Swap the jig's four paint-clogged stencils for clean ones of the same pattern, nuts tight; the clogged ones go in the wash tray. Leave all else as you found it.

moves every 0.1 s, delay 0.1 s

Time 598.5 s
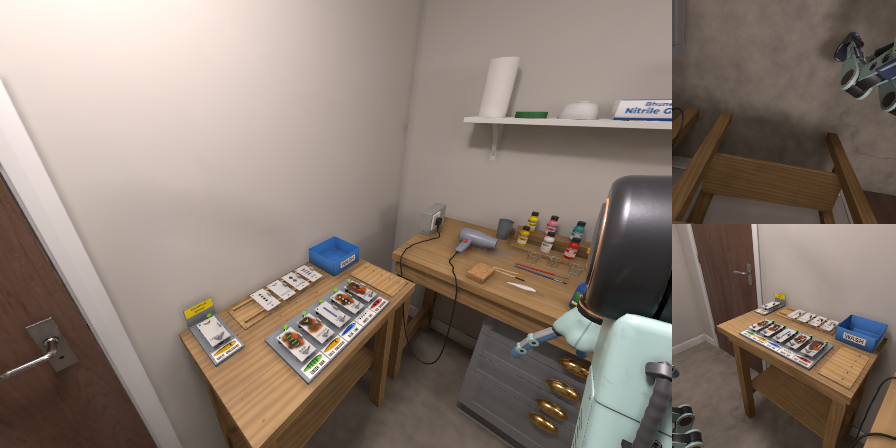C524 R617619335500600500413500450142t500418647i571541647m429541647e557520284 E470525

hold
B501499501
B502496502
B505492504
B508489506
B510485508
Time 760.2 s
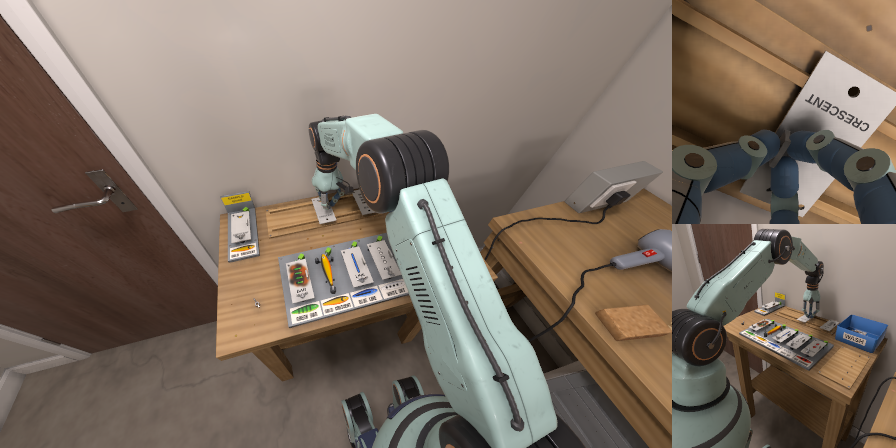C549 R494648400500600500404500473006t500488647i509506648m491506647e523556324 E484550

Rt500514493i485491490m512492491
Rt500514492i486490490m513491491
Rt500514493m511492493
R500498500t500513493i486490490m513492491
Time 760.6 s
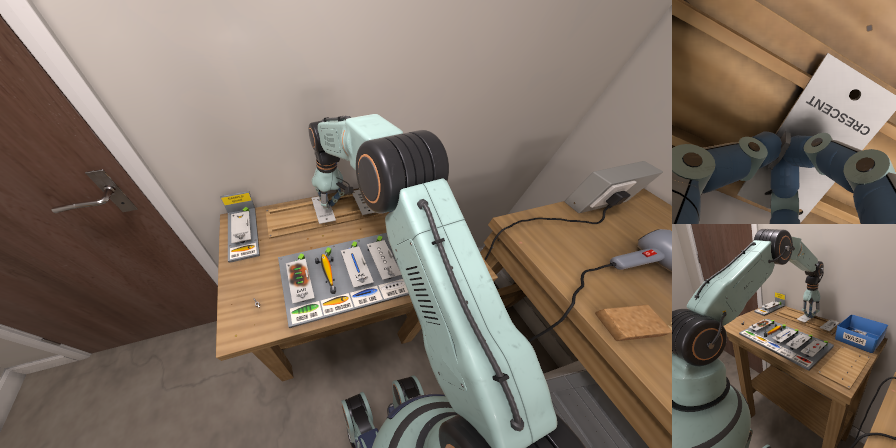C549 R494648400500600500404500473001t500490646i505505646m493505645e523556324 E484550

R500495500t500512494
R500491500
R500489500
R500488500
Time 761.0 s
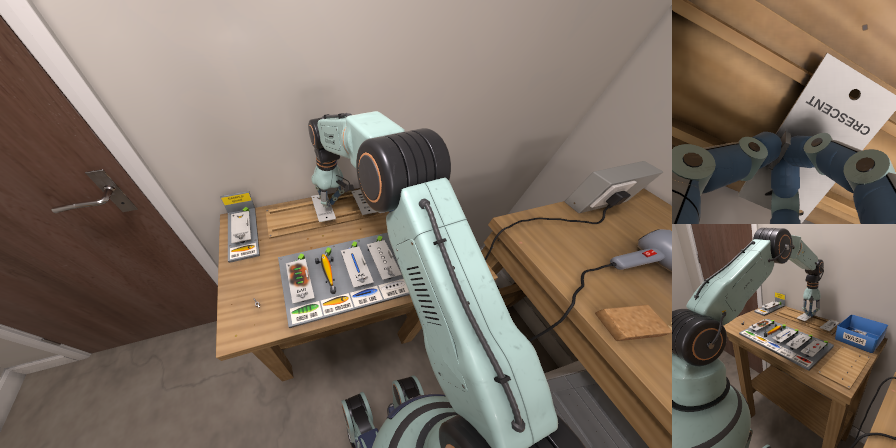C549 R494645400500600500404500473001t500490646i505505645m494505645e523555323 E484550

R500490500
R500491500
R500494500
R500496500
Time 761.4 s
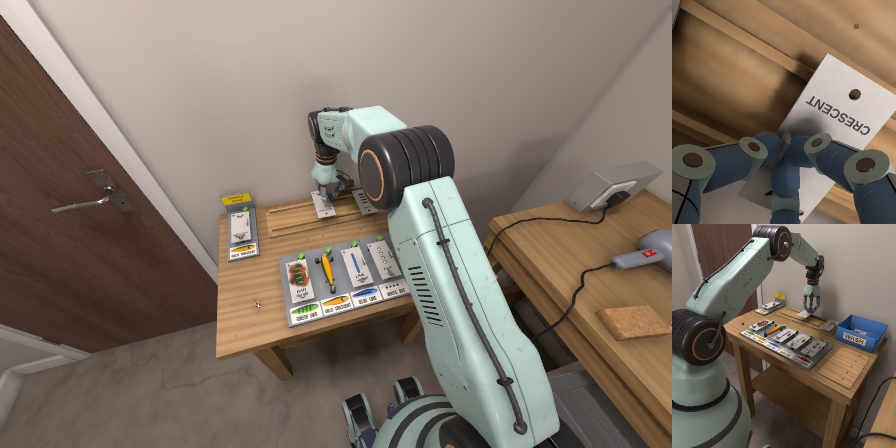C549 R494641400500600500404500473001t500490646i505505645m494505645e523553322 E484550

hold
hold
hold
R500493499
R500485495
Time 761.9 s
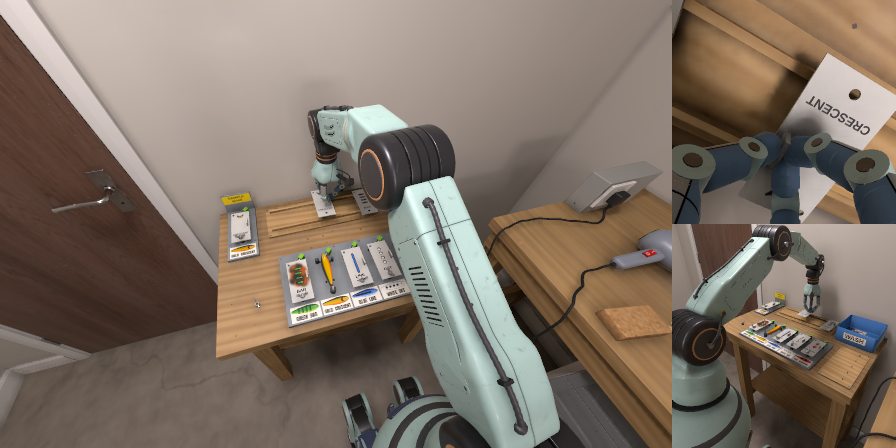C549 R494640400500600500404500473001t500490646i505505645m494505645e523553322 E484550

R502484481
R504489465
R504494452499500500500
R505498445498500499500
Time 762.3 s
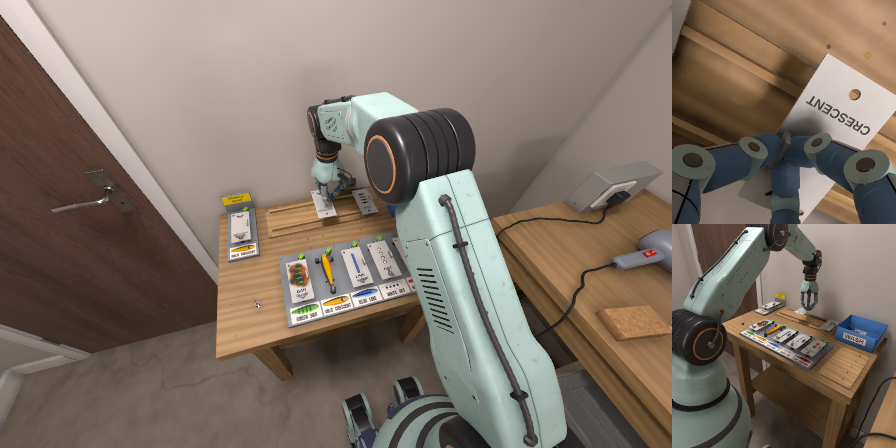C549 R494635392500600501404500473001t500490646i505505645m494505645e525543316 E484550

R506499441
R505499441498500499500
R505499441498500499500
R505500442498500498500
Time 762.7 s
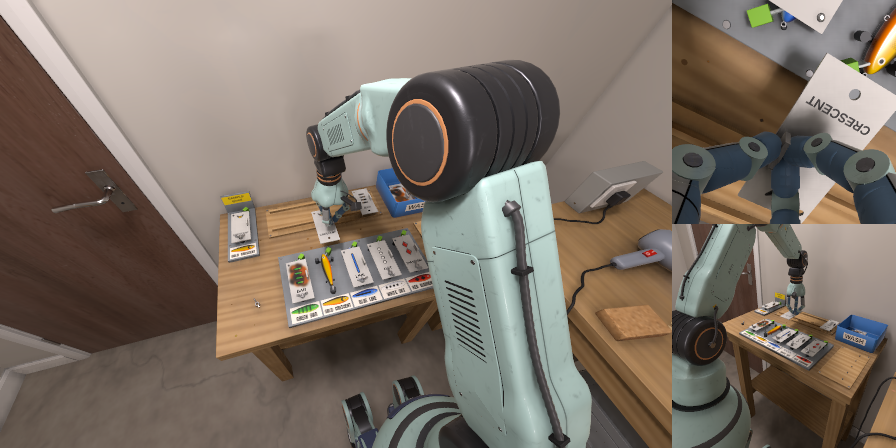C549 R497634367501600499404501473001t500490646i505505645m494505645e528527301 E484550

R505501446
R504504452498500499500
R503511467
R502518481
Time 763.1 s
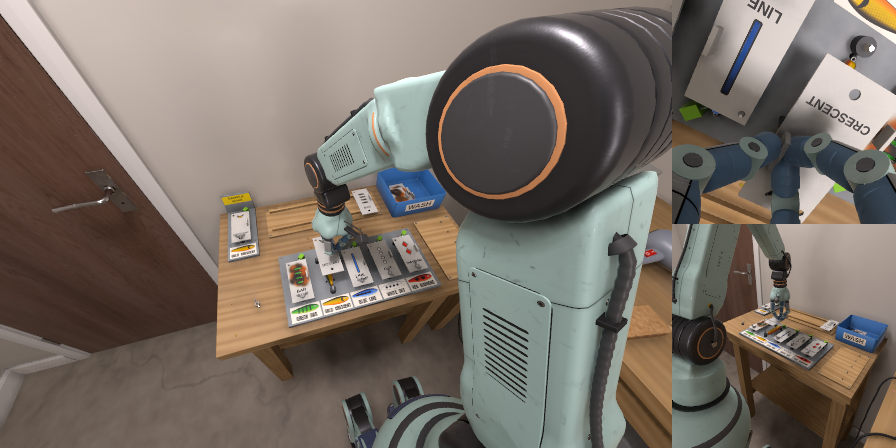C549 R499635344503600498404502473001t500490646i505505645m494505645e532518288 E484550

R501518492
R500513498
R500507500
hold
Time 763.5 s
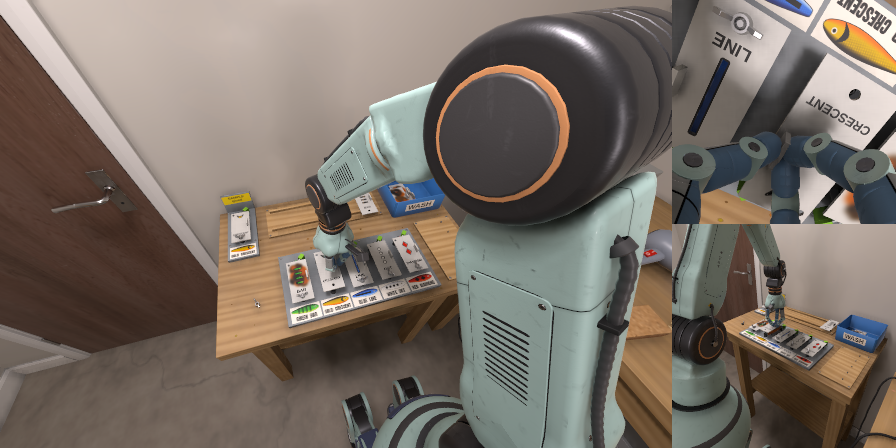C549 R500642338503600497404502473001t500490646i505505645m494505645e531519288 E484550

hold
hold
R500500500499500499500
R500501500
R499502500
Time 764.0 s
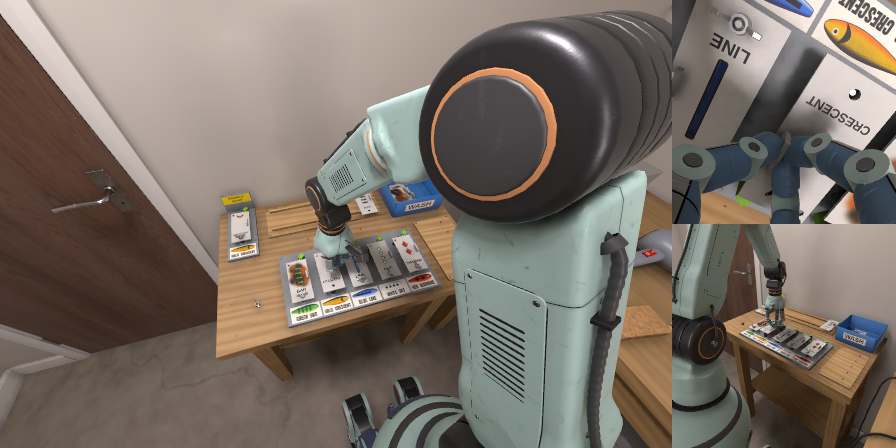C549 R500643338504600496404503473001t500490646i505505645m494505645e530519289 E484550

R499502500
R500503500
R500503500
R500504500
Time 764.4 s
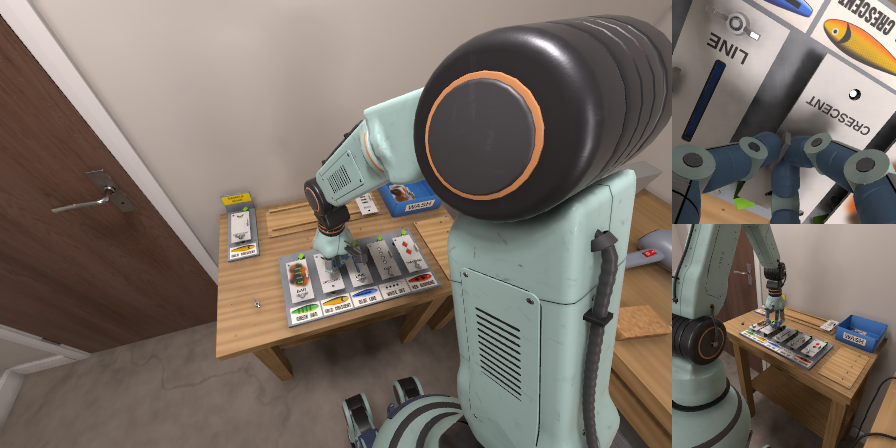C549 R499644338504600496404503473001t500490646i505505645m494505645e530520290 E484550

R500504500
R500504500
R500503500
R500503500
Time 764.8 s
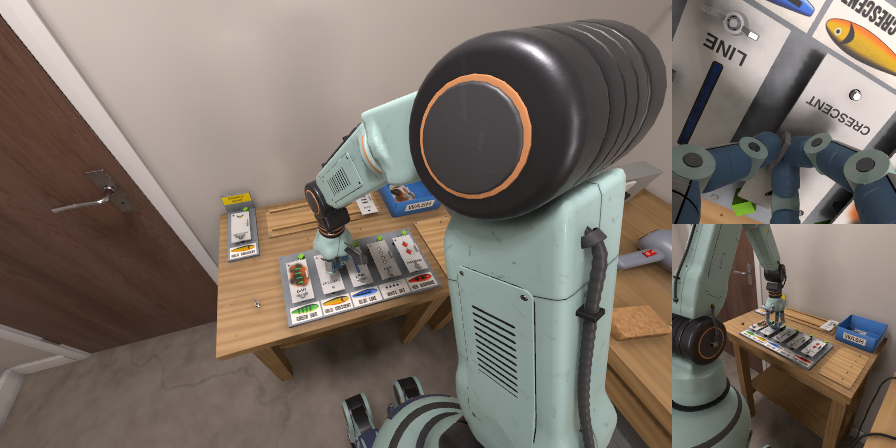C549 R499645338504600496404503473001t500490646i505505645m494505645e529520290 E484550

R500503500
hold
hold
Rt500510495i490493493m509494494
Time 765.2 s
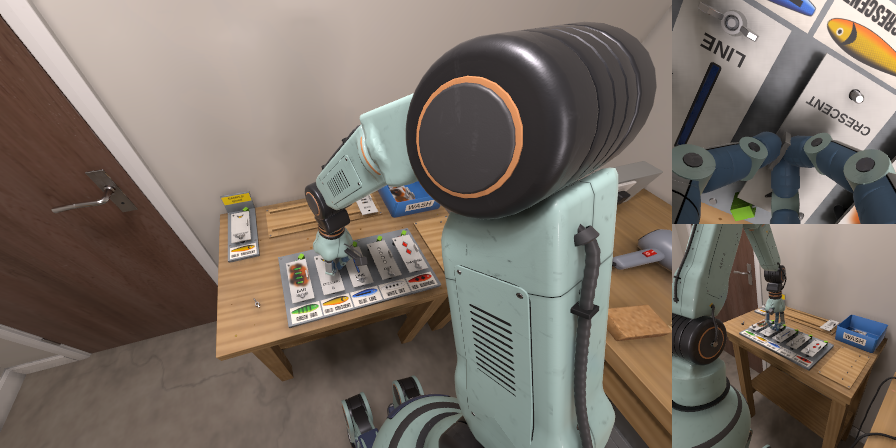C549 R499646338504600496404503473001t500490646i505505645m494505644e529521291 E484550

R500500500t500503498i496497498m503498498
Rt500499500i501500500m499501500
R500500500t500497500i503501500m497501500
R500499500t500495500i504502500m496502500
R500498500t500485500i517509500m488506501
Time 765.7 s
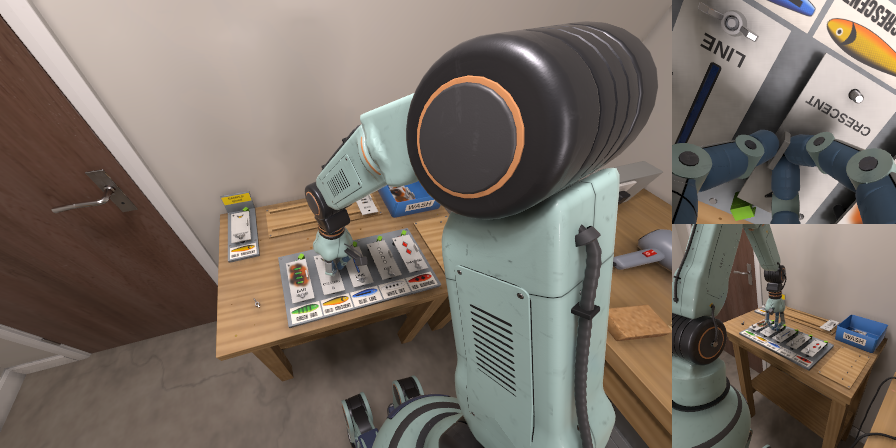C549 R499646338504600496404503473005t500487646i507506646m492506645e529521291 E484550

R500494500501501501500i517508500m488506501
R500489500502501501500t500491500i512506500m489505501
R501486500502500502500t500498500i505502501m494503501
R501486500502500502500
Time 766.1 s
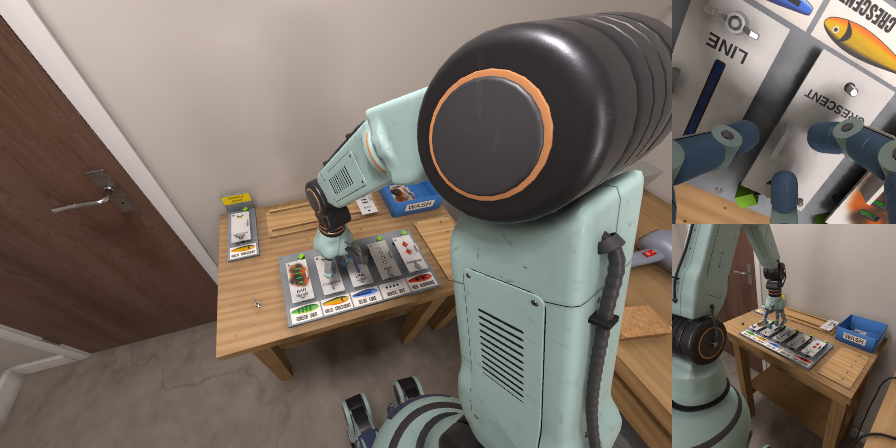C549 R499643338503600498403502474034t500474646i522513646m480512646e530519289 E484550

R500488500501500502500
R500492500501500502500
R500496500
hold
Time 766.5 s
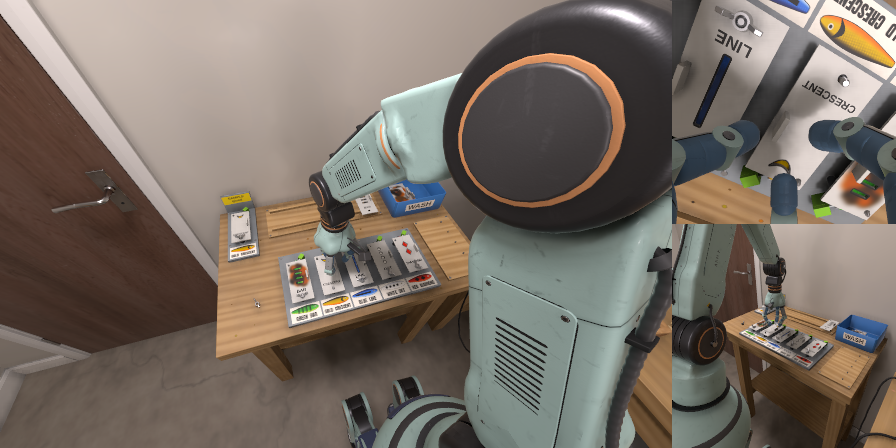C549 R500638338500600500403500474035t500474647i522513647m478513646e533517285 E484550

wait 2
Rt500497501i502501501m497502501
Rt500484505i514508504m485508505
Rt500466505i531518504m468518505
Rt500455501i542524500m458524500
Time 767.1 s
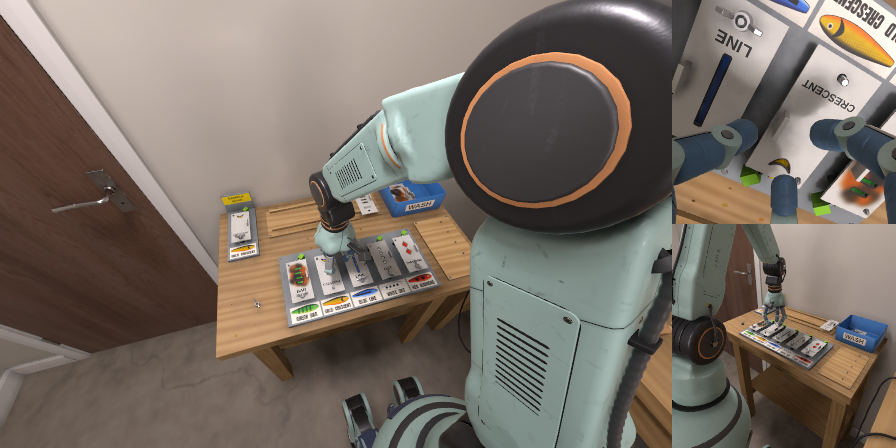C549 R499638338500600500403500474043t500470648i525515648m475515648e533516285 E484550

Rt500461496i537521496m463521496
Rt500474495
Rt500487496
Rt500494498
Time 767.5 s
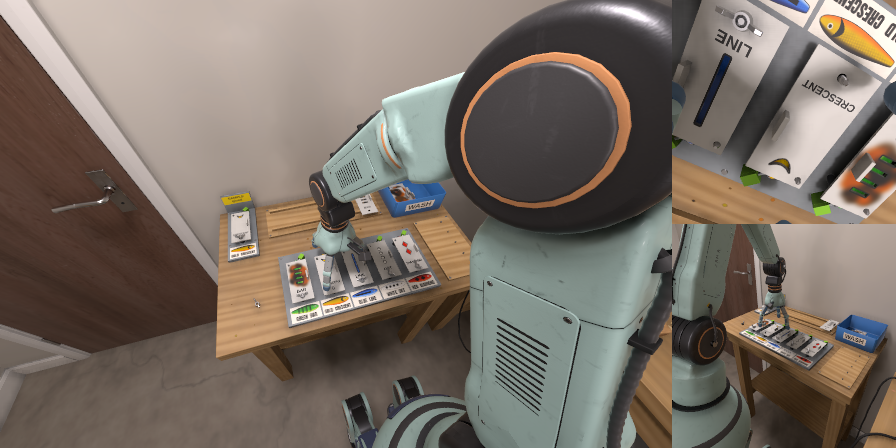C549 R499638338500600500403500474139t500423648i567539648m432539648e533516285 E484550

Rm499501499
Rt500505501i496498500m504498500
R497500498500505500500t500514500i490494500m510494500
R492500497500511500500t500513500i490494500m510495500
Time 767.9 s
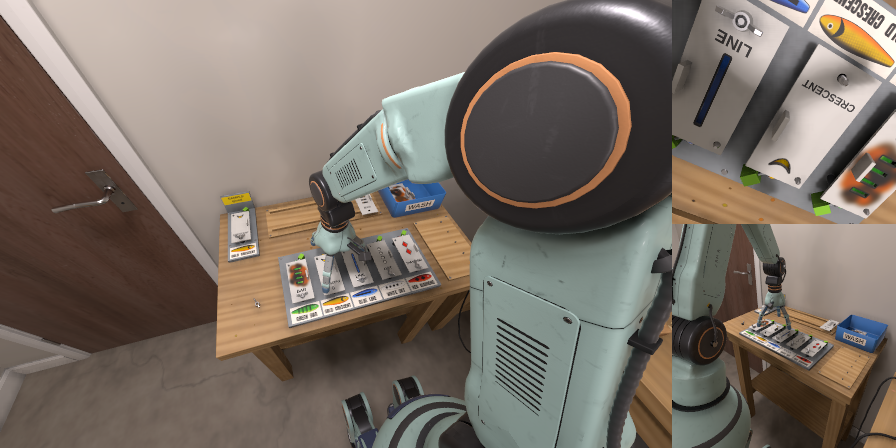C549 R499638338500600500403500474142t500418647i570540647m430540647e533516285 E484550

R487500495500522500500t500510499i491495499m509495499
R483500493500532500500t500506499i491495499m509495499
R478500490500538500500t500505500i491495500m509495500
R474500488500540500500t500505500i490494500m510494500
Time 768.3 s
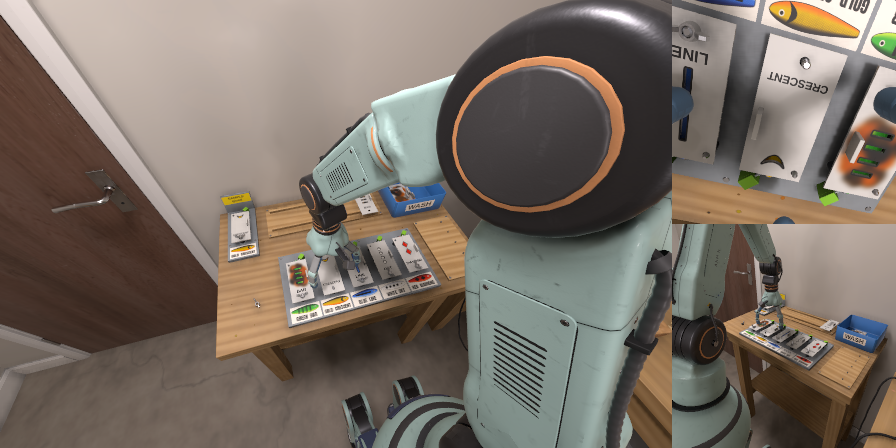C549 R494638336500600500400500506117t500433647i557533647m442533647e531517284 E484550

R469500487500541500500t500506500i489494500m511494500
R466500485500542500500t500508500i490494500m510494500
R465500485500542501500t500508500i490494500m510494500
R465500485500542501500t500508500i490494496m510494496
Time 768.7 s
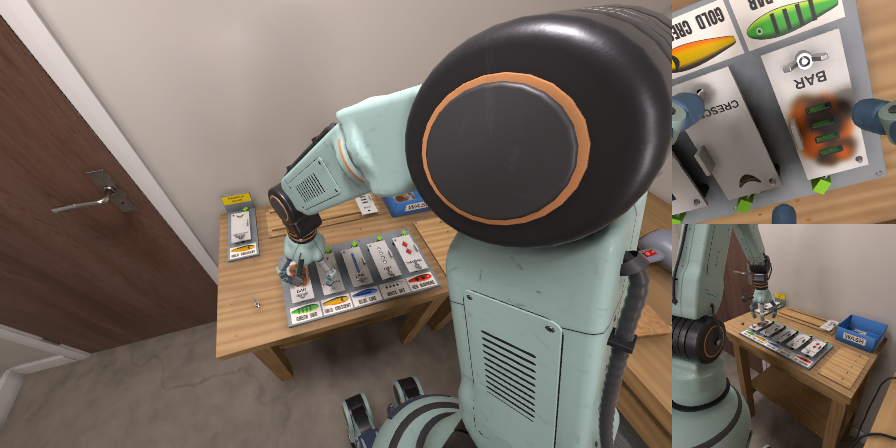C549 R481638331501600500421500562094t500440647i545526646m454526647e526518284 E484550

R465500485500541501500t500508500i490494493m510494493
R465500485500541501500t500509500i489494488m510494489
R465501485500542501500t500510499i489494489m511494489
R466502486500542501500t500512494i490494493m510494493
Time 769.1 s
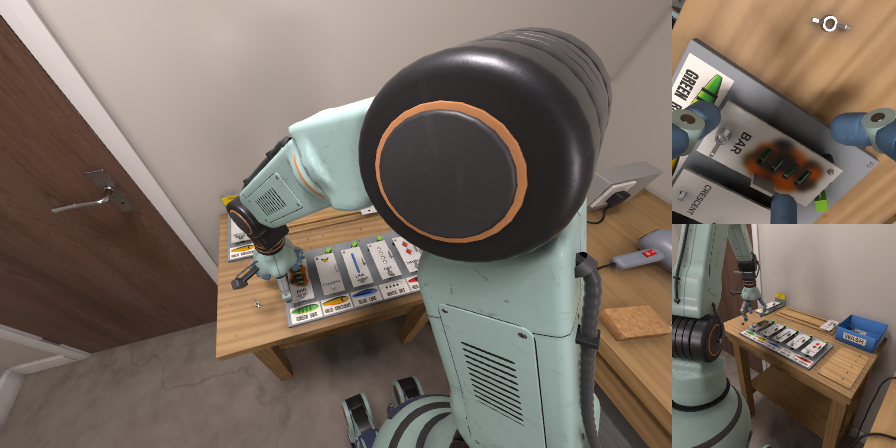C549 R466638324500600501473499596068t500450647i533519640m467519640e519520283 E484550

R469505486500542501500t500512490i491494497m510495496
R475509488500540500500t500512488i495497499m507496499
R482515492499534500500t500511491i496498499
R490518496499525501500t500509495
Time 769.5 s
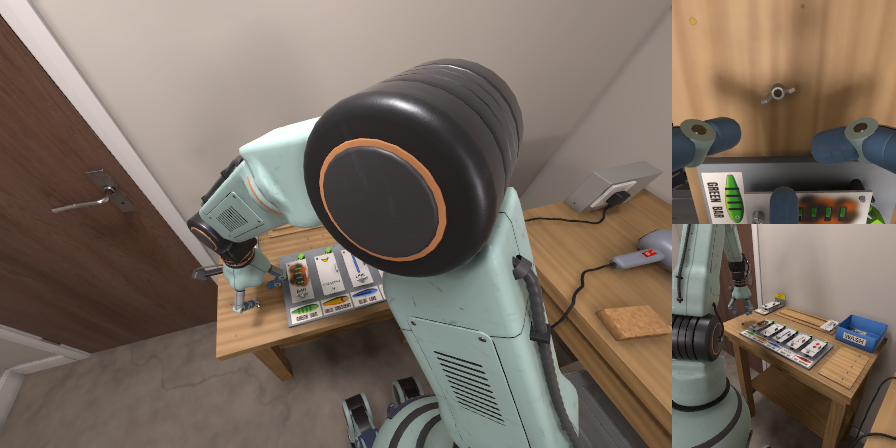C549 R453640318501600501534499594041t500465637i522512633m478513633e511524284 E484550

R496518498500515501500t500507498
R499515499500507501500t500505500
R500511500t500494503i498499500m502499499
R501508501t500503500i499500500m500500499
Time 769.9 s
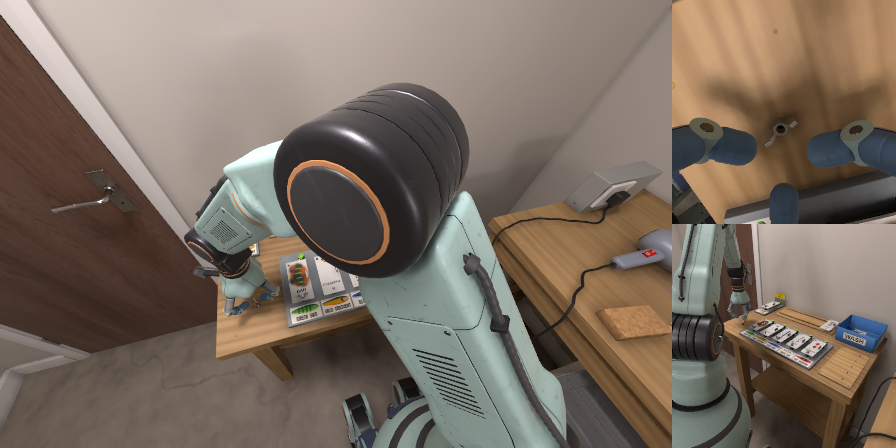C549 R450648317500600500556500583032t500475633i520512632m480512633e506528286 E484550

R500504500t500503499
Rm499500500
hold
hold
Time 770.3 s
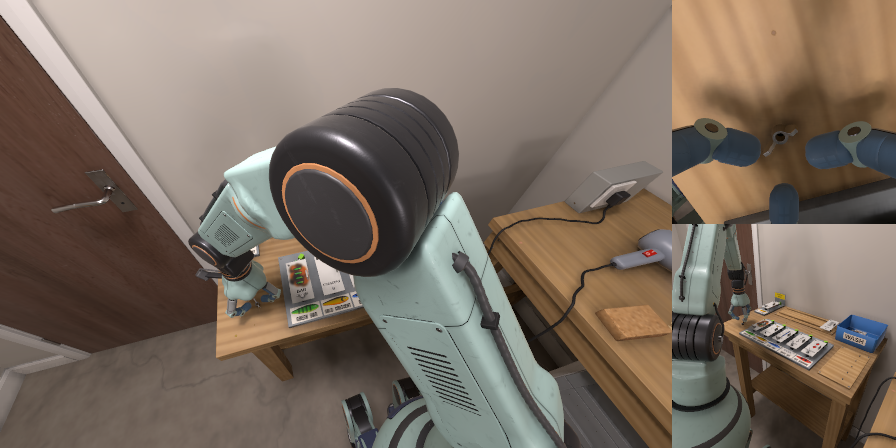C549 R450650317500600500557500582029t500477633i519512632m480511632e506529286 E484550

R500505500500511500500i501500500
R500511499500521499500
R500515499500520499500
R499516499500514500500
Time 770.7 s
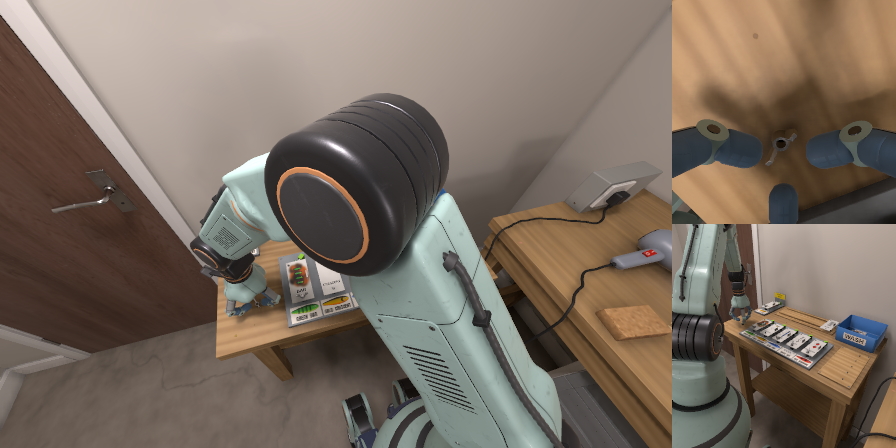C549 R450653317501600500571500570029t500477632i520512632m480511632e504530287 E484550

R500513500500508500500
R500510500
R500505500
R500502500
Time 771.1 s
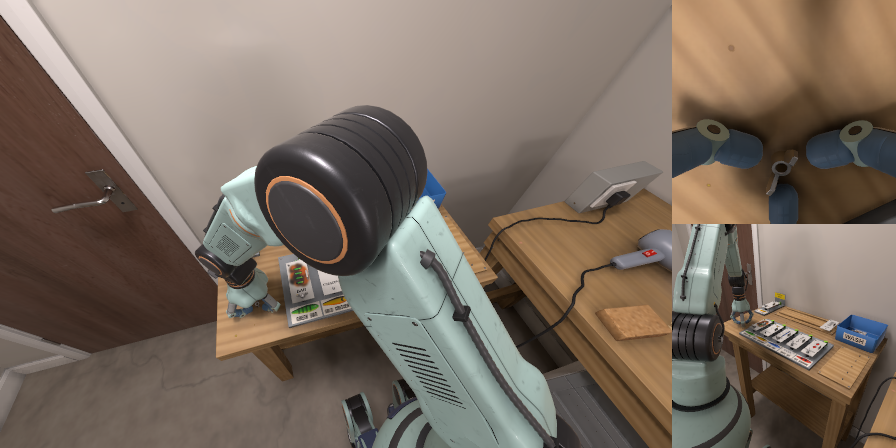C549 R450658317501600500578500562029t500478632i520512632m480511632e502532288 E484550

hold
Ri500500501
Rt500504501i497498501m504498501
hold
Ri496498501
Rt500503500i496498500m504498500
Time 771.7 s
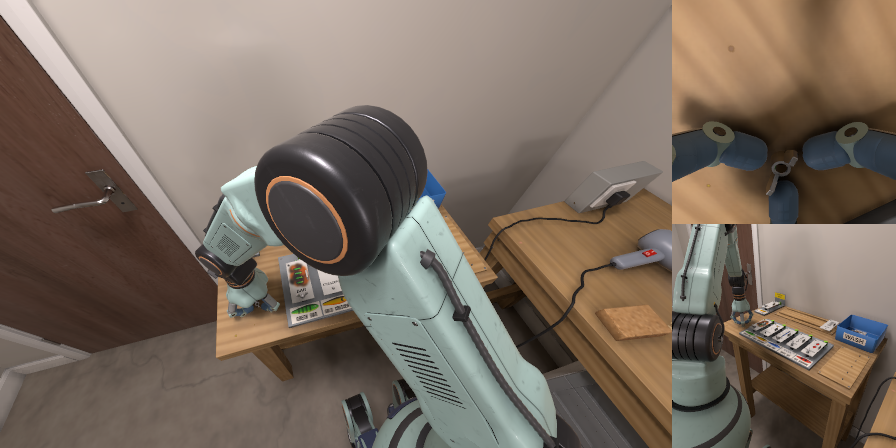C549 R449658317501600500578500562023t500481632i517510632m483510632e502532289 E484550

Rt500503500i496497500m504498500
Rt500503500i496497500m504498500
Rt500503500i496498500m504498500
Rt500503501i496498501m504498501
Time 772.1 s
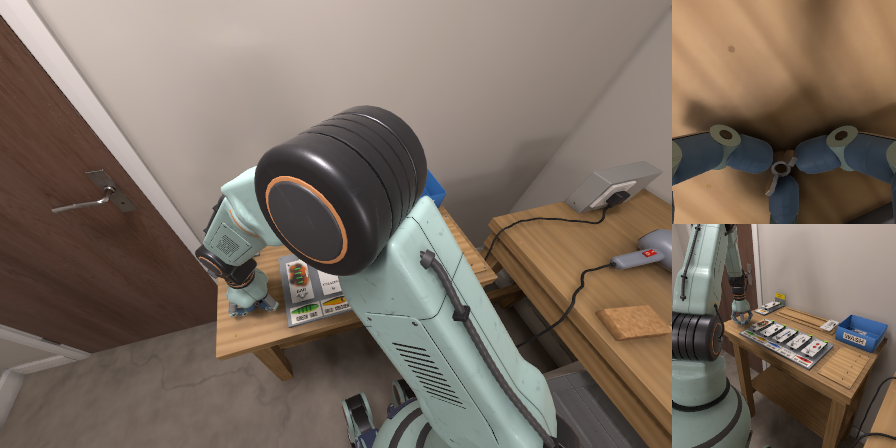C549 R449658317501600500578500562014t500484632i513508632m487507632e502533289 E484550

Rt500503501i496498501m504498501
Rt500498501m501499501
Rt500498500i496497500m499500500
Ri496497500
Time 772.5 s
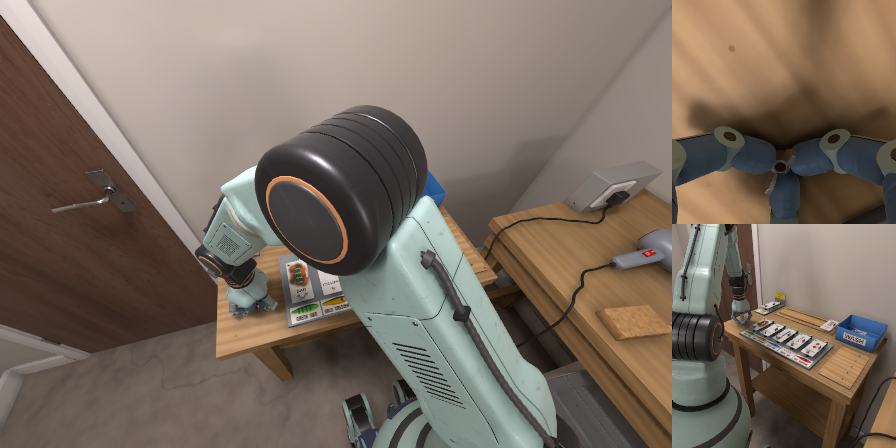C549 R449658317501600500578500562009t500485633i510506633m490506633e502532288 E484550

Ri496497500
Rt500502499i499499499m502499499
Rt500503499i499499498m505498498
hold
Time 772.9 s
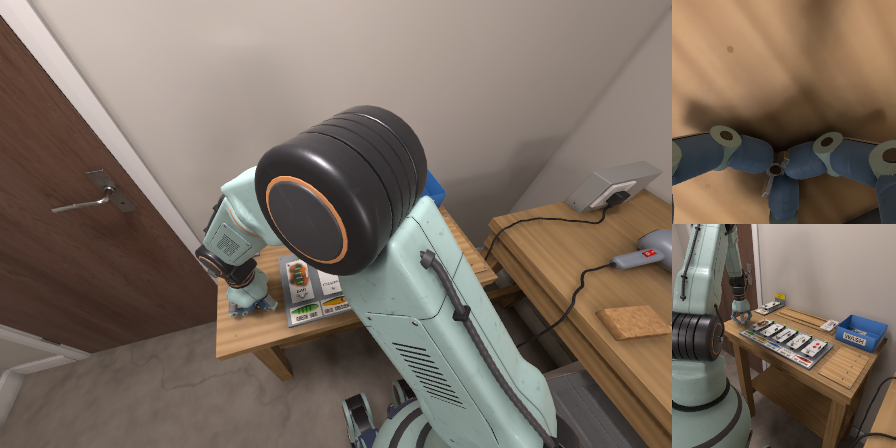C549 R449658317501600500578500562008t500484632i507504632m489506632e502532288 E484550

Rm504497498
R500498500i498499499m503497498
R500493500
R500488500i499499499m502497498
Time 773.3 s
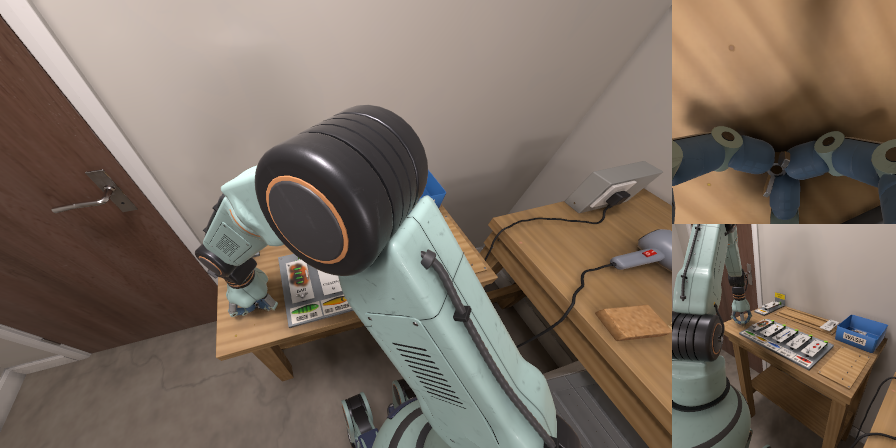C549 R450657317501600500578500562008t500485632i507505632m490506632e502532288 E484550

R500485500
R500487500
R500490500
Ri499499500
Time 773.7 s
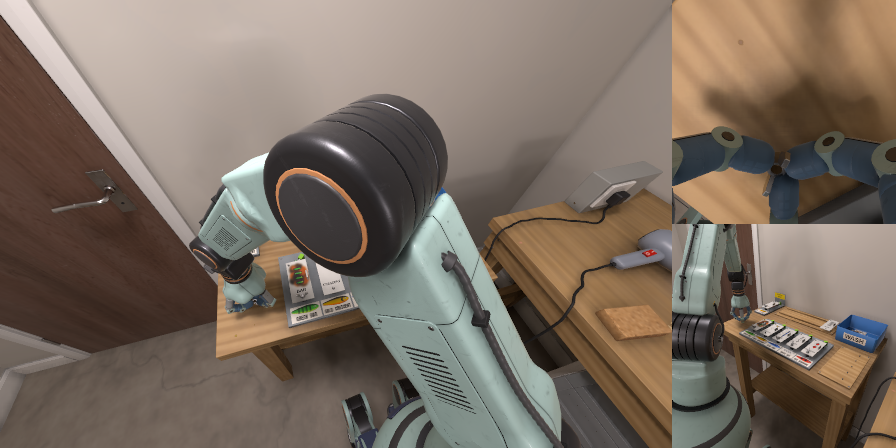C549 R450651317501600500578500563008t500485632i507505632m490506632e504530287 E484550

hold
hold
hold
R500491500
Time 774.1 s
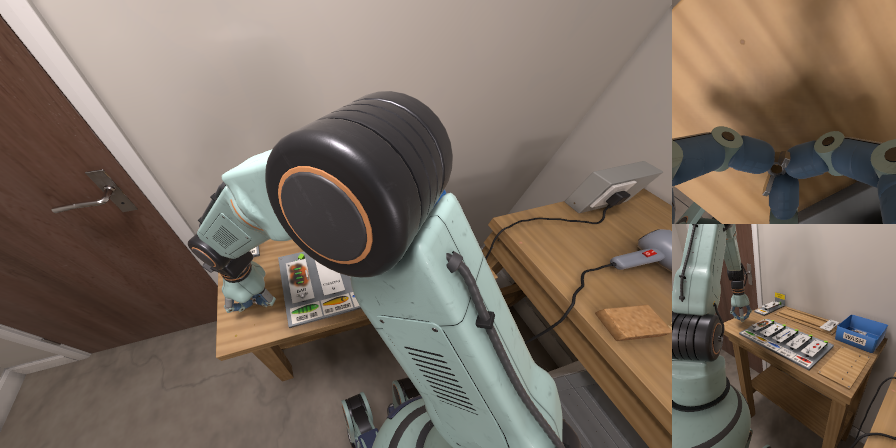C549 R450651317501600500578500563008t500485632i507505632m490506632e505529286 E484550

R502482500500499500500
R513476502501493500500
R526475505500485500500
R541481508500474499500
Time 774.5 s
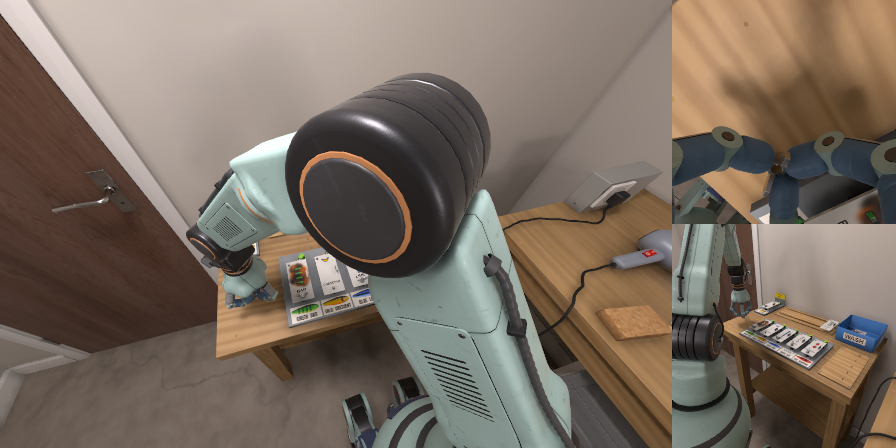C549 R454643317501600500573499568008t500485632i507505632m490506632e509526284 E484550

R553492510500465498500
R559498510500461498500
R560500510500461498500i499499499m503497498
R556501510500461497500i498499499
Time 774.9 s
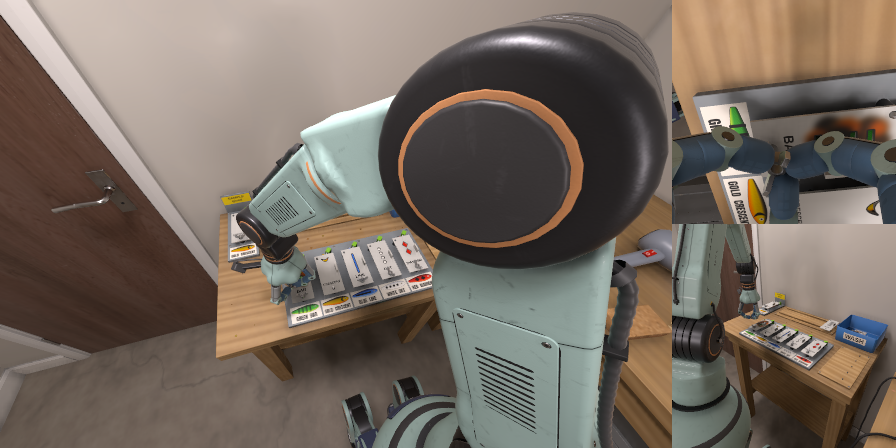C549 R476639321502600501530498595008t500485632i507505632m490506632e522518281 E484550

R550503509500462497500
R539509507500467498500t500503498
R527514505500475498500
R513515502500487498500
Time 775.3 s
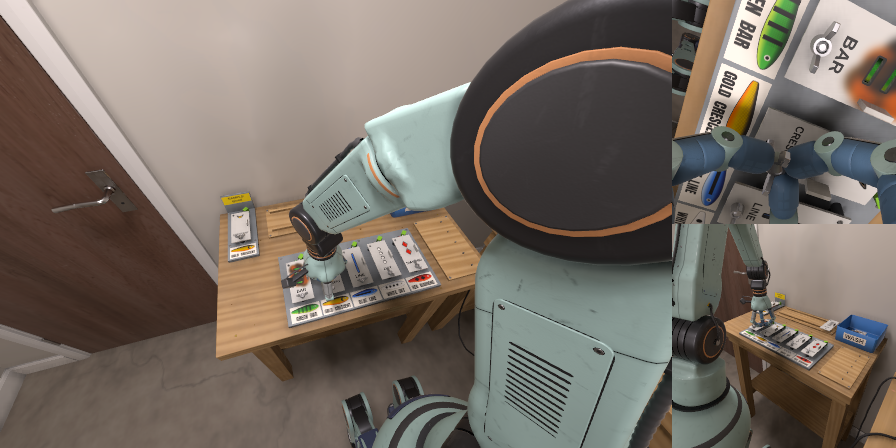C549 R496642325503600502479498598007t500485632i507505632m490506632e531515280 E484550

R503512500500496499500
R500507500
hold
hold
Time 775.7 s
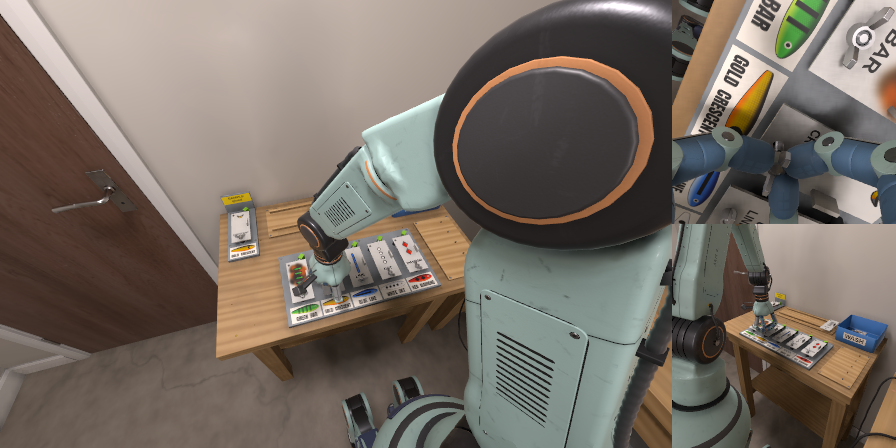C549 R498646325504600503472499596007t500485632i507505632m490506632e530516282 E484550

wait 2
R499502501
R499503501
R500504500
R501503500500504500500
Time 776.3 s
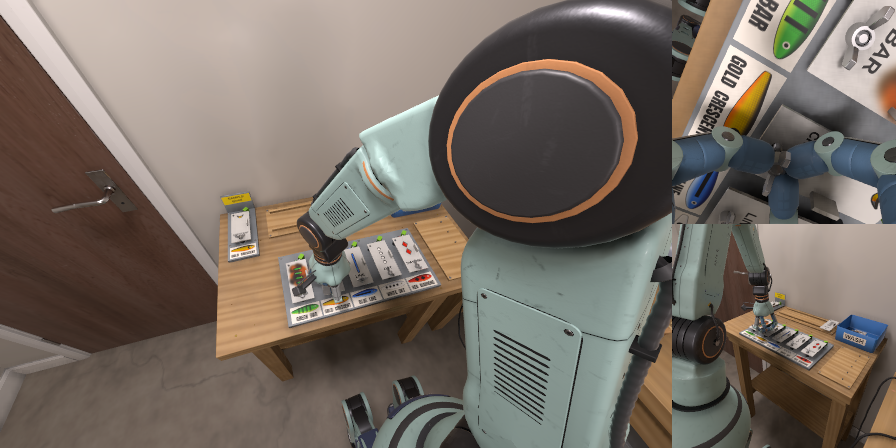C549 R498647325504600503472499596007t500485632i507505632m490506632e530516283 E484550

R501503500500512500500i499499499m503496497
R500503500500517500500
R500503500500518500500
R500502501500518500500t500502499m503497498
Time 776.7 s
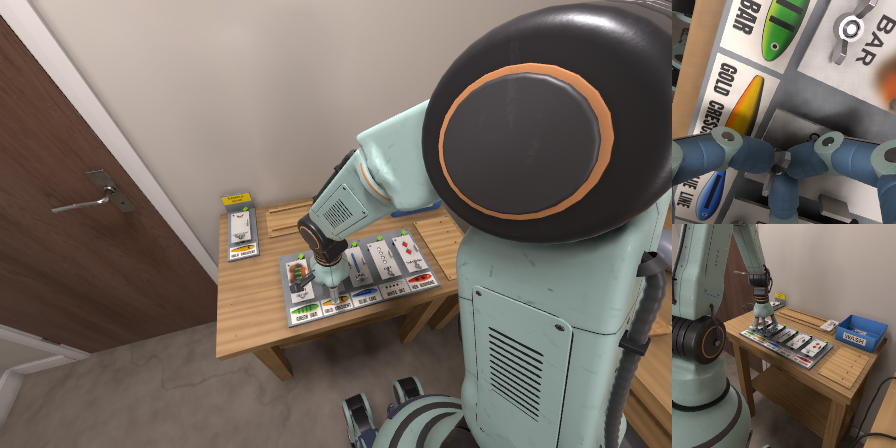C549 R498649325505600502486499599007t500485632i507505632m490506632e529517284 E484550

R501501501500519500500i500500499m502497498
R501500500500519500500
R501500500500518500500i500501500m502497498
R501500500500518500500
